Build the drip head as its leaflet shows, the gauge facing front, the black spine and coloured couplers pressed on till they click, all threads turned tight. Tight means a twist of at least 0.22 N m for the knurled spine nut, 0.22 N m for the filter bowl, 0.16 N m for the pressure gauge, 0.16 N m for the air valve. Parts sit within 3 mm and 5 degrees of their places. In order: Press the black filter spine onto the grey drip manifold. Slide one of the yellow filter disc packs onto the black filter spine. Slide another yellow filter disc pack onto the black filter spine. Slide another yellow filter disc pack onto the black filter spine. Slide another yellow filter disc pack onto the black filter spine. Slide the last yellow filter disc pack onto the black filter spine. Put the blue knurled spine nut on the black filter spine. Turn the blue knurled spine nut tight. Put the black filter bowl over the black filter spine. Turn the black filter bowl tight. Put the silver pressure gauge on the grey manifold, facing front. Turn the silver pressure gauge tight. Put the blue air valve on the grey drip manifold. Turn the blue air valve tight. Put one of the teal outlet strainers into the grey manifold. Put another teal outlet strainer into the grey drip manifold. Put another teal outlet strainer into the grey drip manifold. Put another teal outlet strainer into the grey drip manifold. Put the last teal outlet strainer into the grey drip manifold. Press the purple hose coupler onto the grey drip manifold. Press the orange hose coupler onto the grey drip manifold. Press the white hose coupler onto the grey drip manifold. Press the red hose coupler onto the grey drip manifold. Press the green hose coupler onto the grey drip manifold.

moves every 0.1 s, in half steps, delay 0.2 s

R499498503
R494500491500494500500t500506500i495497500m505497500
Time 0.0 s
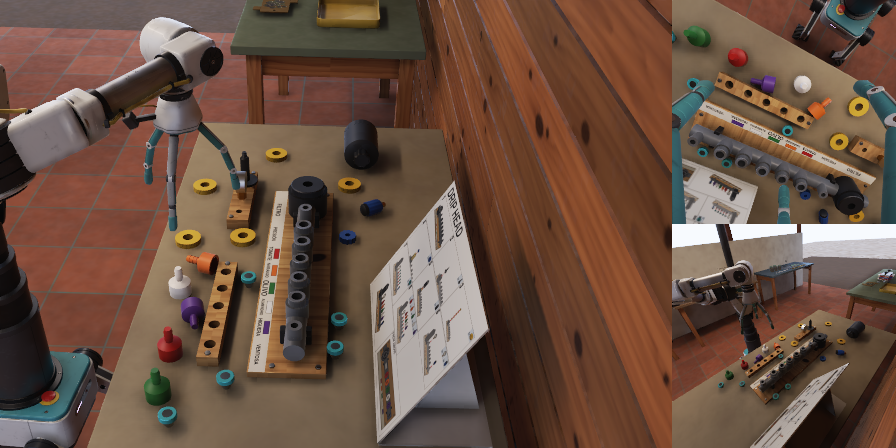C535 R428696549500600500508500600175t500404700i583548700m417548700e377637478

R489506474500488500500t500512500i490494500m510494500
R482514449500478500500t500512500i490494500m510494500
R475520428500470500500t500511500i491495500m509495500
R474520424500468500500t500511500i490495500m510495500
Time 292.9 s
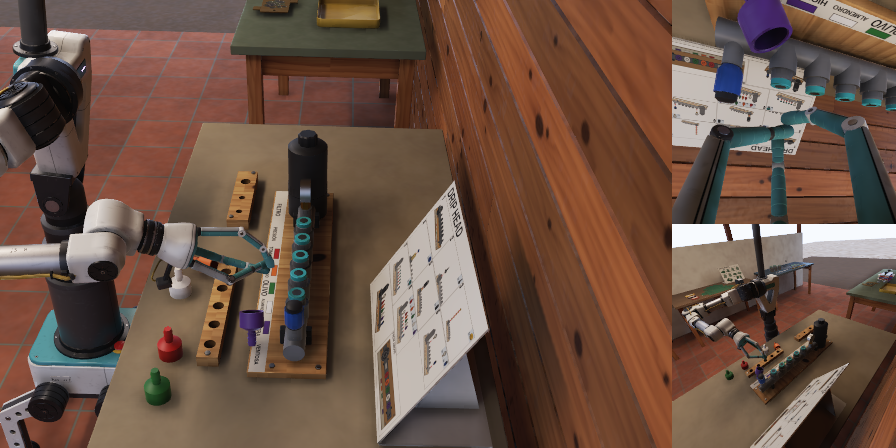C535 R473718528594530516489483598004t500505695i510499697m491497697e318691495

Rt500494502m501505501
Ri499501500
hold
hold
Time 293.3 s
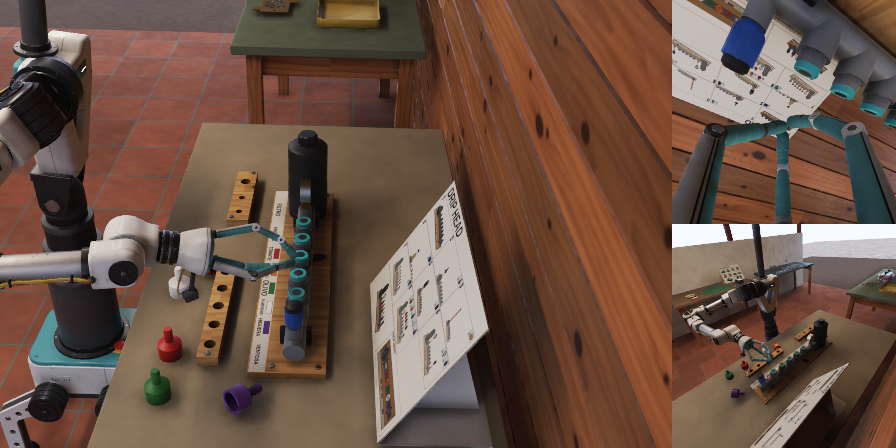C535 R477717529596523515486495599004t500496698i509505700m491505699e321693495

hold
hold
hold
hold
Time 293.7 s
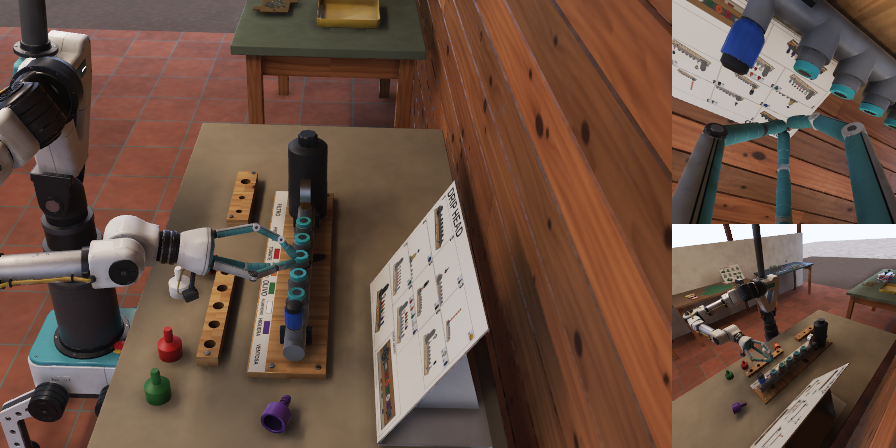C535 R477718529596524515486495599004t500496698i509505700m491505700e321693495

hold
hold
hold
hold
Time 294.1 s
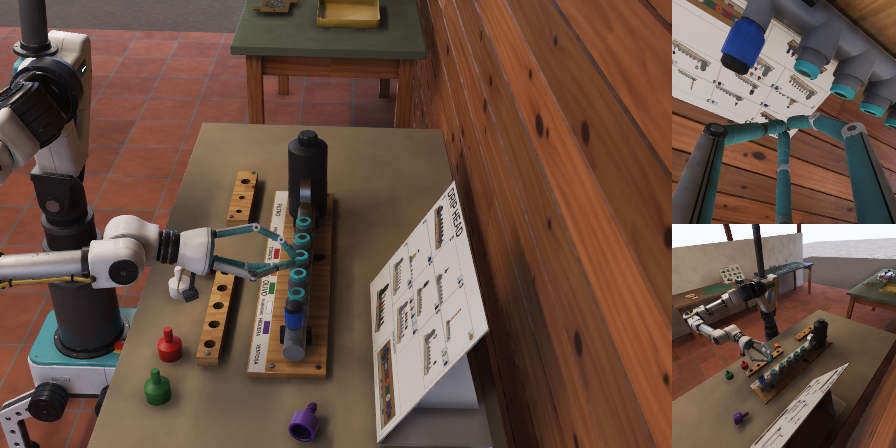C535 R477718529596524515486495599004t500496698i509505700m491505700e321693495

hold
hold
hold
hold
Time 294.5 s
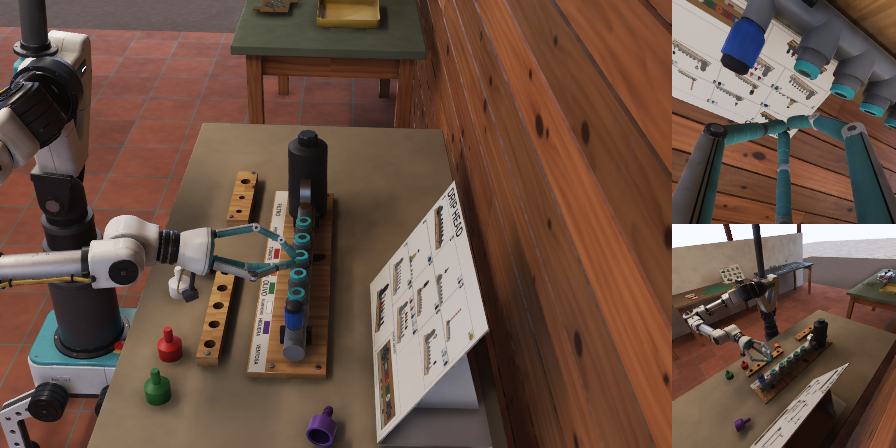C535 R477718529596524515486495599004t500496698i509505700m491505700e321693495

hold
hold
hold
hold
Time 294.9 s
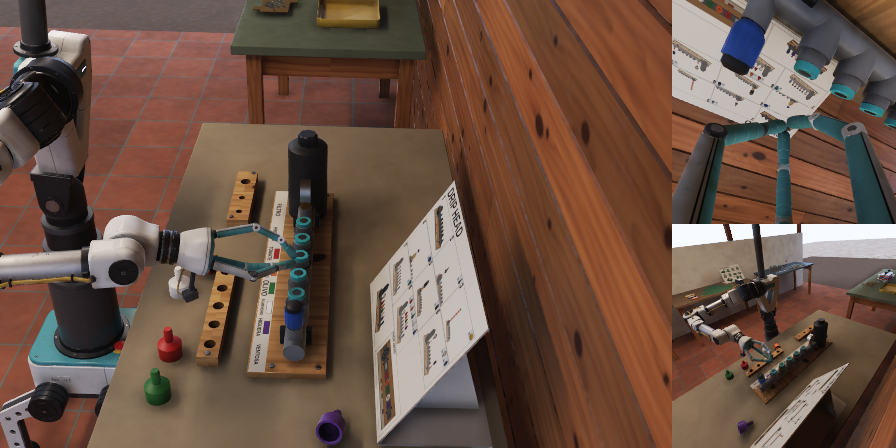C535 R477718529596524515486495599004t500496698i509505700m491505700e321693495

R500488506497500514500
R502478506494500533500
R507468506490500554500
R507462506488500572500
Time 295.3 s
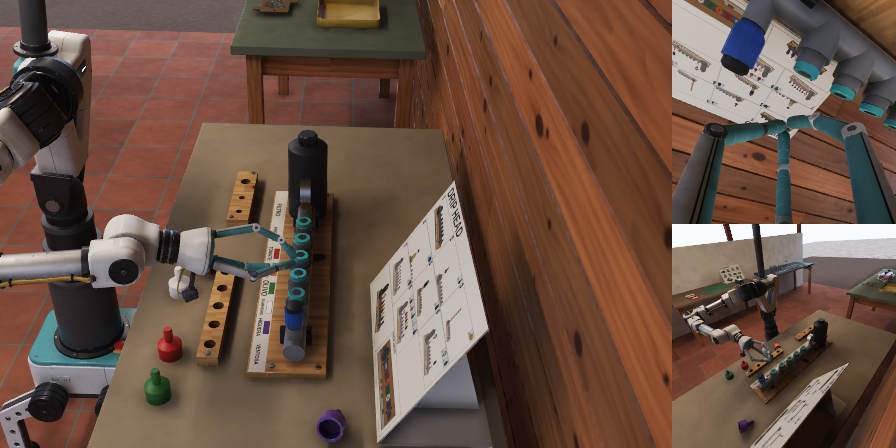C535 R477717528594531515486495599004t500496698i510505700m491505700e323691494

R509458507487500581500
R507456508487500585500
R509456507485500586500
R512456508485500586500
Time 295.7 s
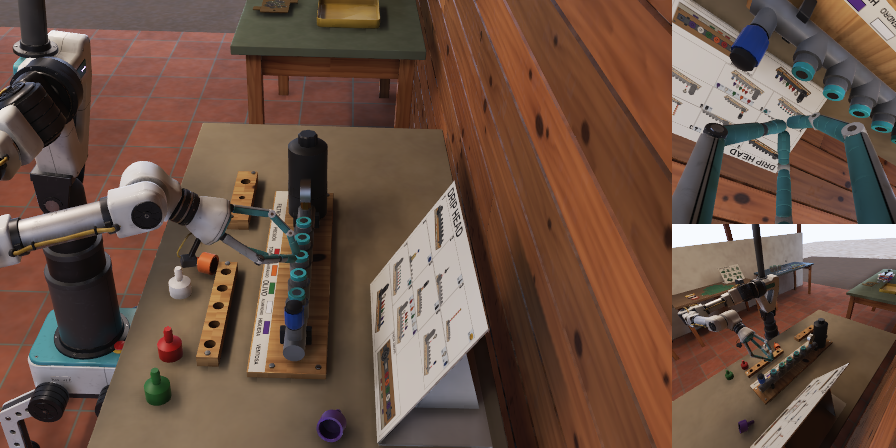C535 R477713528570571511488496599004t500496698i510505700m491505700e345677489

R514458507485500586500e688394542
R514462507486500581500e676396560
R510466504487500568500e645416564
R508474503489502552500
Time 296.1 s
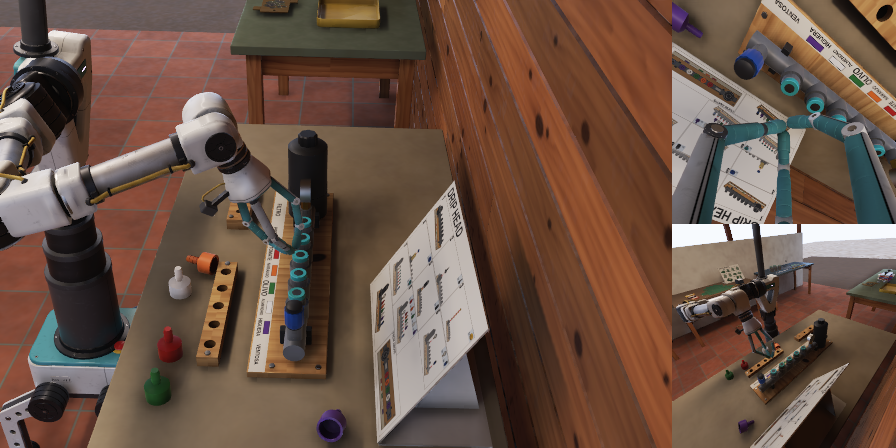C535 R477709529530595506489497599004t500496698i510505700m491505700e378658494

R502484504493502531500
hold
hold
hold
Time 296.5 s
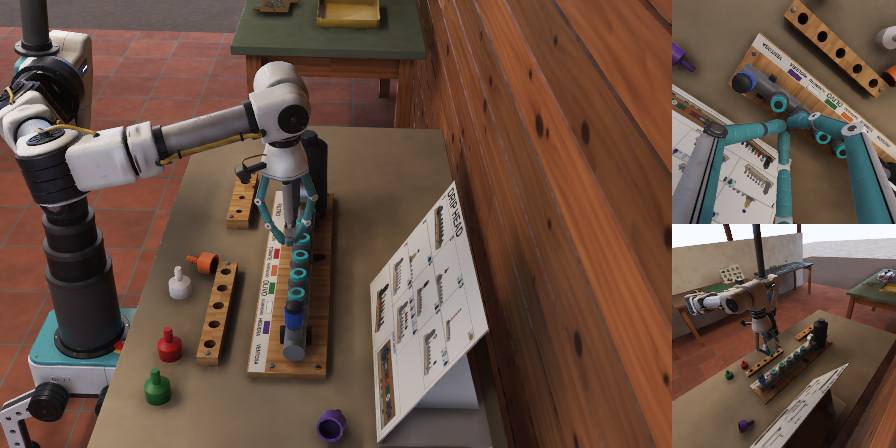C535 R476706529500600500490500599004t500496698i510505700m491505700e393651502

hold
hold
B499494500
B497484500
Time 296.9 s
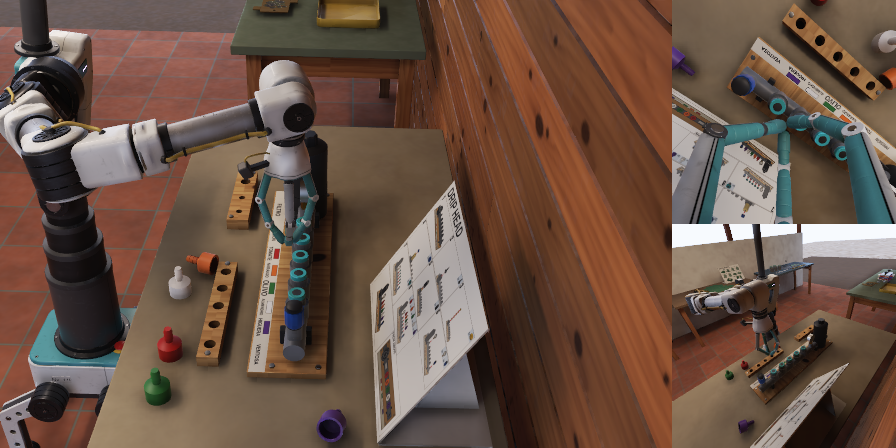C535 R476706529500600500490500599004t500496698i510505700m491505700e393651502

B494472500
B492461500
B491452501
B490447501
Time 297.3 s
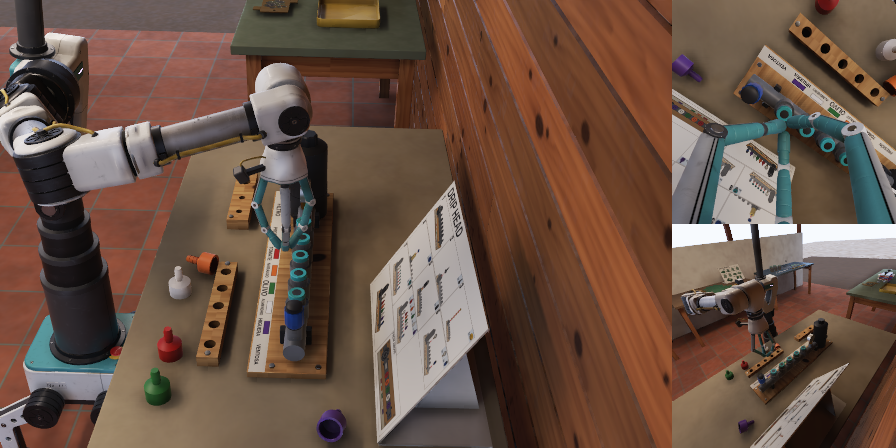C535 R474705519500600499490501599004t500496698i510505700m491505700e390651491

B490444500
B489443500
B489444501
B490447501
